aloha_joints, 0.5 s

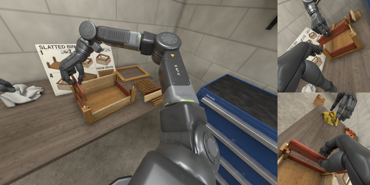R joints -47 132 60 83 144 -65 -52, 538 -211 191, -4 5 -100, 27 96 3, 3, tips 15 38 124, 24 56 125, 7 57 125, -10 43 56, -22 42 51. L joints 88 21 -45 69 105 -82 -43, 579 22 213, 1 -35 -94, -2 94 -35, 96, tips 15 12 123, 21 -106 124, 4 -106 125, -13 -107 122, -28 -104 102. Torso joints 184. Base. Head -54 36. Camera 127 -72 475, 37 -66 -65, -80 -58 13
[1.533, 0.365, -0.793, 1.206, 1.830, -1.423, -0.757, 1.00, 0.015, 0.012, 0.123, 0.021, -0.106, 0.124, 0.004, -0.106, 0.125, -0.013, -0.107, 0.122, -0.028, -0.104, 0.102, -0.813, 2.308, 1.043, 1.445, 2.512, -1.134, -0.903, 0.04, 0.015, 0.038, 0.124, 0.024, 0.056, 0.125, 0.007, 0.057, 0.125, -0.010, 0.043, 0.056, -0.022, 0.042, 0.051, 0.184, 0.000, 0.000, 0.000, -0.951, 0.620]

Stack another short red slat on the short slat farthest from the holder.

[1.532, 0.366, -0.792, 1.207, 1.830, -1.423, -0.757, 1.00, 0.015, 0.012, 0.123, 0.021, -0.106, 0.124, 0.004, -0.106, 0.125, -0.013, -0.107, 0.122, -0.028, -0.104, 0.102, -0.874, 2.325, 1.054, 1.440, 2.520, -1.101, -0.960, 0.00, 0.017, 0.060, 0.115, 0.022, 0.046, 0.121, 0.005, 0.047, 0.120, -0.010, 0.043, 0.056, -0.021, 0.042, 0.051, 0.184, 0.000, 0.000, 0.000, -0.949, 0.620]
